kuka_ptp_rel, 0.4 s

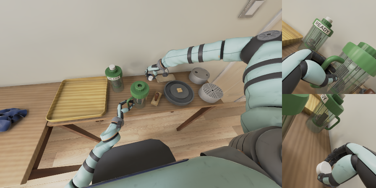R joints 93 63 -106 93 115 -26 -6, 549 -185 100, 1 0 -100, 63 77 0, 27, tips 13 19 104, 18 59 105, 3 59 105. L joints -3 13 -42 116 -31 -23 133, 385 -32 88, 38 -92 -9, -92 -38 0, 4, tips 12 -31 104, 18 -47 105, 3 -48 105. Torso joints 267. Base. Camera 119 -17 563, 55 -13 -82, -21 -98 2

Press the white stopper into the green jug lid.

R: PTP_REL {A1 14.71, A2 4.47, A3 -5.47, A4 13.44, A5 -5.87, A6 -2.65, A7 17.35}
R: GRIP(12.5)
L: PTP_REL {A1 0.13, A2 0.07, A3 -0.05, A4 0.13, A5 0.16, A6 -0.22, A7 0.04}
L: GRIP(3.7)
